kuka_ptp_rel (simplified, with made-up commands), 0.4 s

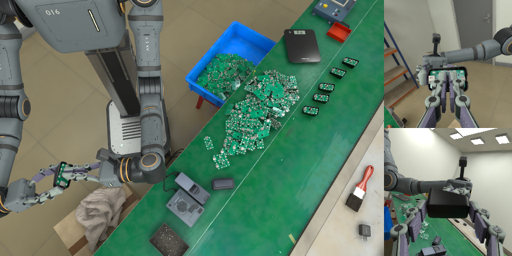R joints 39 11 55 115 -105 -103, 561 -99 412, -18 95 24, 93 8 35, 66. L joints 38 -7 76 80 -99 101, 556 -54 429, -14 -98 -14, -96 16 -21, 2. Torso joints 809. Camera 763 239 1135, -37 7 -93, 17 99 1

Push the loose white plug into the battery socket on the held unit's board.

R: GRIP(56.0)
L: PTP_REL {A1 0.15, A2 -0.10, A3 0.18, A4 -0.04, A5 -0.02, A6 0.33}
L: GRIP(0.0)
